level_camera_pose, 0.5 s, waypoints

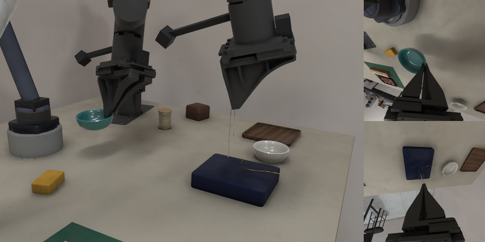R 85 126 507, 27 96 12, 20 -18 96, 0. L -139 189 644, -5 93 -36, 69 29 66, 4. Camera 267, 1 30 95, 100 -3 0
R521531377527596512520482596000 L465547411495593464569529566004

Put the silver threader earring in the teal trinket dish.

R514518400528590533540457581000 L507547411512588453527542586000
